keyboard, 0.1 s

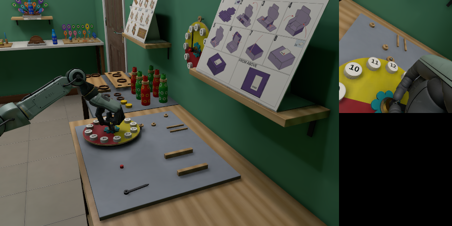R -244 551 1056, 0 100 0, 100 0 9, 1, tips 22 40 129, 24 68 131, 8 53 76, -14 52 68. Base. Camera 610, 1 42 91, 100 -2 0

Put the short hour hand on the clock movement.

> r1 z2 thumb 0 -4 1 index -1 3 1
